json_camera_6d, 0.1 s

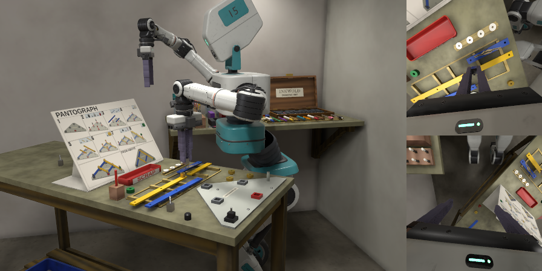R -251 -242 1640, 2 98 22, 2 22 -98, 128. L -64 84 1314, 2 97 22, 76 -16 63, 16. Base. Camera 435, -2 -98 -22
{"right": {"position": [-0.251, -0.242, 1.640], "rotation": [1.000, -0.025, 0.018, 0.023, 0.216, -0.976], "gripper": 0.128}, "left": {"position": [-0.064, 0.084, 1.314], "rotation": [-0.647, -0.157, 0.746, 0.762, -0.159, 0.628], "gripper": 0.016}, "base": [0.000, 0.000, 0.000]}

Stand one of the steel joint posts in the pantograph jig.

{"right": {"position": [-0.251, -0.242, 1.640], "rotation": [1.000, -0.024, 0.019, 0.023, 0.217, -0.976], "gripper": 0.128}, "left": {"position": [-0.038, 0.094, 1.266], "rotation": [-0.729, -0.133, 0.671, 0.684, -0.169, 0.710], "gripper": 0.000}, "base": [0.000, 0.000, 0.000]}
